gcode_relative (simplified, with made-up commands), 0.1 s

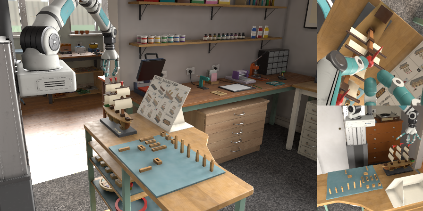R 480 488 331, 0 0 -100, 98 -20 0, 20, tips 0 -18 146, 111 -36 131, 11 15 146, -11 15 147, -113 -37 129. Base. Camera -27 -1207 703, 42 85 -31, 90 -44 2

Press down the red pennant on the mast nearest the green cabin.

G91 G1 X1.0 Y-0.3 Z-7.1 A0.0 B0.0 C0.0 S20.5
